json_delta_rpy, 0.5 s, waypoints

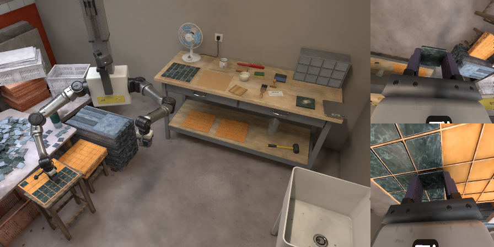R 464 -491 576, 0 0 -100, -62 -78 0, 47. L 622 276 1018, 0 0 -100, -38 -92 0, 47. Base. Camera 1841 399 2222, -75 8 -65, 11 99 -1

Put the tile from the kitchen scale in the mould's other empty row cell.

{"right": {"position": {"x": -0.1, "y": -0.1, "z": -3.1}, "rotation": {"roll": 0.0, "pitch": -0.1, "yaw": 0.0}, "grip": 0.44}, "left": {"position": {"x": 0.2, "y": -0.1, "z": 0.2}, "grip": 0.44}, "base": {"forward": 0.1, "left": 0.1, "turn_left": 0.0}}
